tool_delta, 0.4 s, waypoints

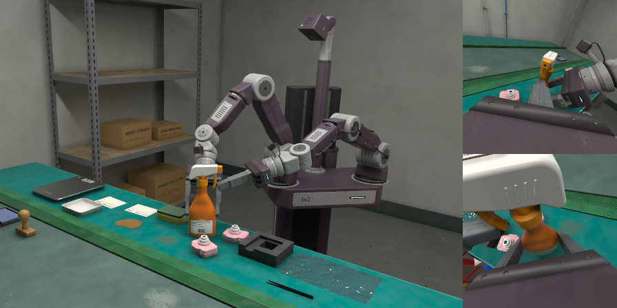R -69 500 1183, 0 74 -67, -100 1 1, 79. L -14 414 1183, -92 31 -24, -25 -1 97, 0. Camera 1326, 1 26 97, 100 -4 0

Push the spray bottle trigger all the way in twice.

R497499503499499499481 L504506520500500500501
